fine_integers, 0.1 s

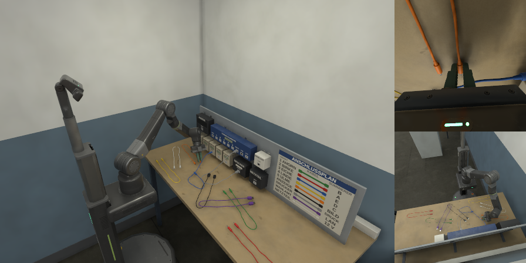R 635 67 19, -9 -36 -93, 98 -22 -1, 10. Base. Camera -244 -1195 1053, 50 74 -45, 82 -57 -3
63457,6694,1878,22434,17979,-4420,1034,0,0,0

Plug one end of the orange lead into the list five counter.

63463,6383,4386,22080,18341,-4374,18,-4,0,0
